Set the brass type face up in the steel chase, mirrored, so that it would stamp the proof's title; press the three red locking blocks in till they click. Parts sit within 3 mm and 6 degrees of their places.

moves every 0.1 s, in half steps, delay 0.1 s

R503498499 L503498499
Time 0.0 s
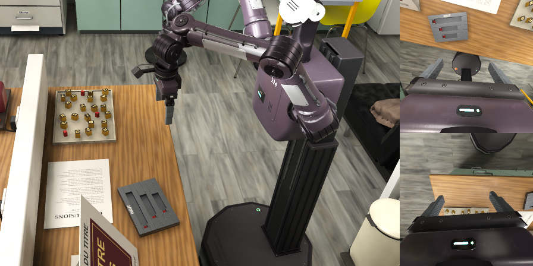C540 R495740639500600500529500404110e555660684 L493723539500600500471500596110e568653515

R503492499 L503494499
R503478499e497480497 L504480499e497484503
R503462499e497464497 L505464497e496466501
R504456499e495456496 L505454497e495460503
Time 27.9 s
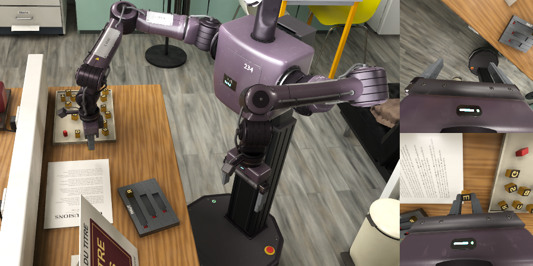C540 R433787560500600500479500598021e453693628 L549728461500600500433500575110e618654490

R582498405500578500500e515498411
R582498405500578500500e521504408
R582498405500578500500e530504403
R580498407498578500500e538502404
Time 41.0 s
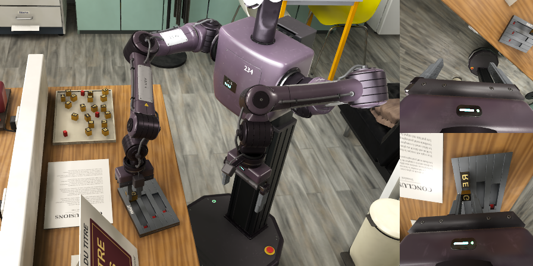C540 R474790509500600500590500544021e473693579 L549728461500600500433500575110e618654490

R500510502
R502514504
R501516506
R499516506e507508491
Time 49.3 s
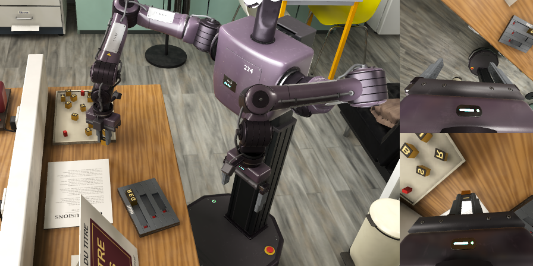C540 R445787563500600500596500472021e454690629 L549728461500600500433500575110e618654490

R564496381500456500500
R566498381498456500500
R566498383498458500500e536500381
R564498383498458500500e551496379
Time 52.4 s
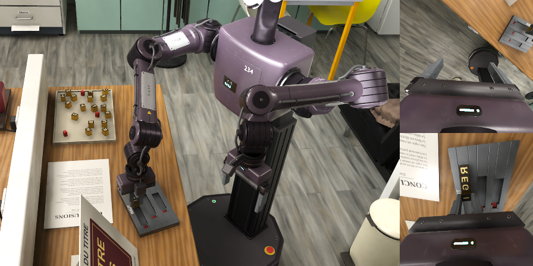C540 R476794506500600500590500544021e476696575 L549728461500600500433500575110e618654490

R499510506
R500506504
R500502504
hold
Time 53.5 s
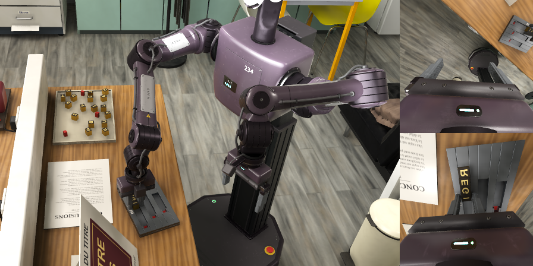C540 R476797506500600500590500544033e476698575 L549728461500600500433500575110e618654490

R502492502
R502486502
R499476506
R497468508
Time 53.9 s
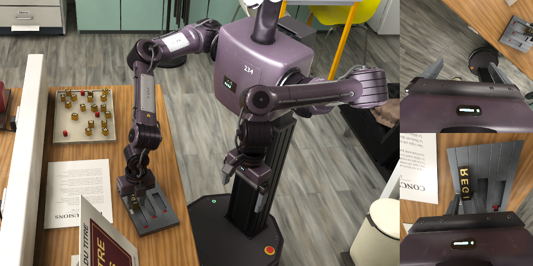C540 R476796506500600500590500544033e476697575 L549728461500600500433500575110e618654490

R491466521500498500500e488474517
R481470544500496500500e474468535
R463478572500494500500
R448490597500490500500
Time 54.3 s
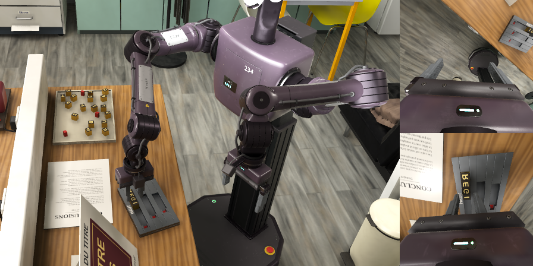C540 R473789513500600500589500546033e469690585 L549729461500600500433500575110e618654490

R441496610500490500500
R440498616500490500500
R440498616500488500500e464482598
R438498618500488498500e475482596
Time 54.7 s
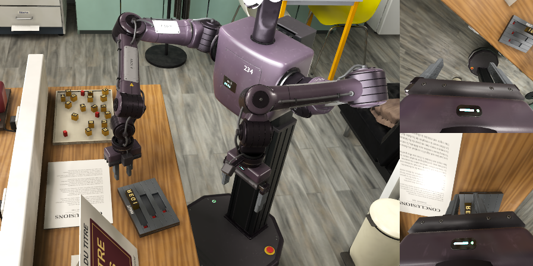C540 R461788533500600500585501552033e460687602 L549728461500600500433500575110e618654490

R440498616500490498500e478502602
R440500616502490500500e481518607
R438500617502488500500e492512602
R438500615500488500500e501514597
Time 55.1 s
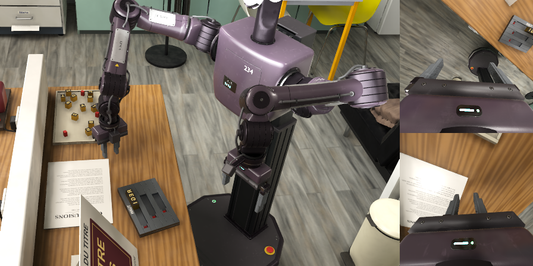C540 R446788562500600500580500560033e454687632 L549728461500600500433500575110e618654490

R438498615500490500500e508520600
R438498616500490500500
R438498616502490500500
R440500616502488502500
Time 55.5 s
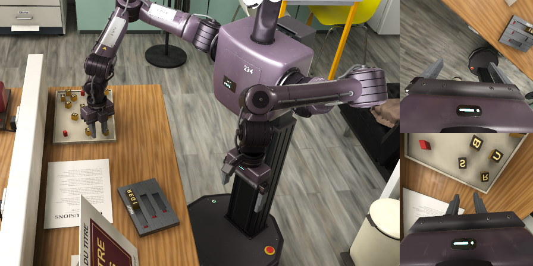C540 R431788587501600499574500567033e458691654 L549728461500600500433500575110e618654490

R440498614500488502500
R440498616500490500500
R438498616502490500500
R440500614502488500500
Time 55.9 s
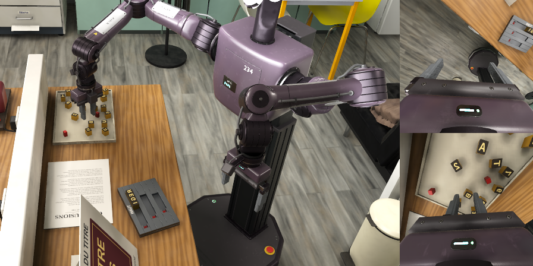C540 R418788613501600499569500573033e464696668 L549728461500600500433500575110e618654490

R440500612500488502500
R443500610500490502500
R450500595502490502500
R463504572502492500500
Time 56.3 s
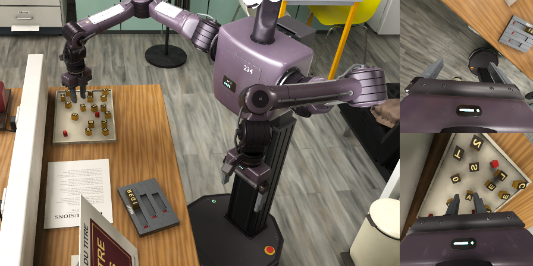C540 R406788635500600499563500578033e466698672 L548728461500600500433500575110e618654490

R476506546
R487506521502498502500
R497506506
R502504500
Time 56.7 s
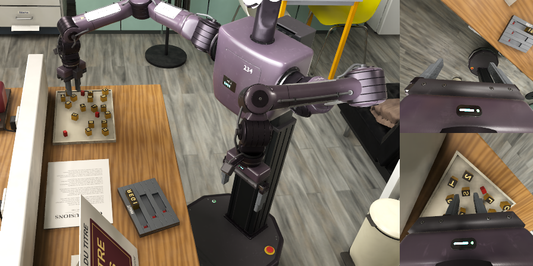C540 R399790646500600500560500580033e465699671 L548728461500600500433500575110e618654490

hold
hold
hold
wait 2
R504498496
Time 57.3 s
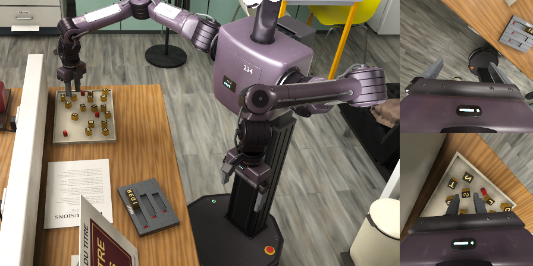C540 R399791646500600500560500580033e465699671 L548728461500600500433500575110e618654490

R506496497
hold
hold
R504506498
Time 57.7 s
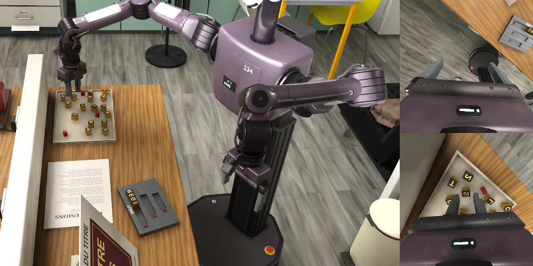C540 R400791646500600500560500580033e466699671 L548728461500600500433500575110e618654490

R506516497
R506520497e495508495
R504518498e495512495
R502516502
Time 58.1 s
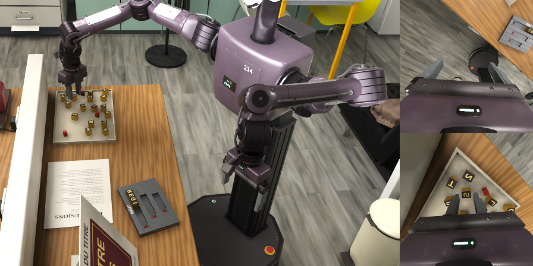C540 R400795645500600500560500580033e465700671 L548728461500600500433500575110e618654490

R502510500
hold
R504500500
hold
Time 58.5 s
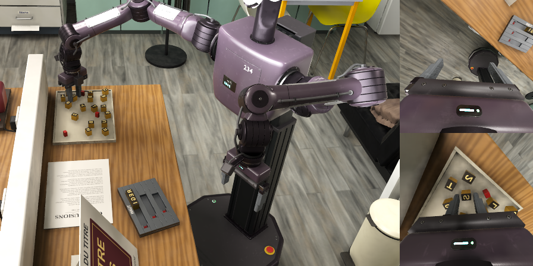C540 R400797645500600500560500580033e465701670 L548728461500600500433500575110e618654490

hold
R502496500500500500467
hold
hold
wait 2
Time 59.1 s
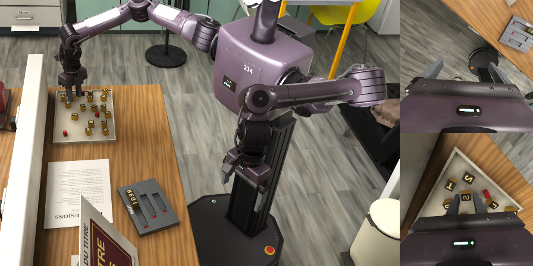C540 R400797645500600500560500580025e465701670 L548728461500600500433500575110e618654490

hold
hold
R504488500
R504478500
R504468498
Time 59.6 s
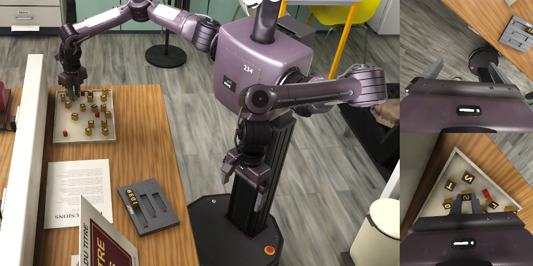C540 R400796645500600500560500580021e465701671 L548728461500600500433500575110e618654490

R504462496
R510462487500502500500
R517468472
R533480445500506500500
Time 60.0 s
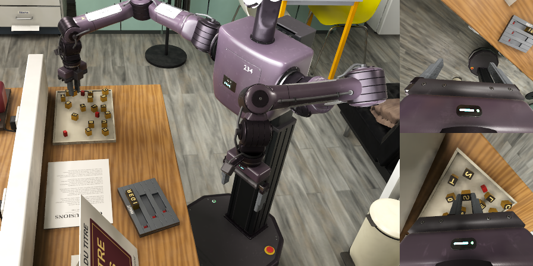C540 R401789644500600500560500580021e466700672 L548728461500600500433500575110e618654490

R546492419500508500500
R558496400500508500500
R564496389500510500500
R566498385500512500500e476486461
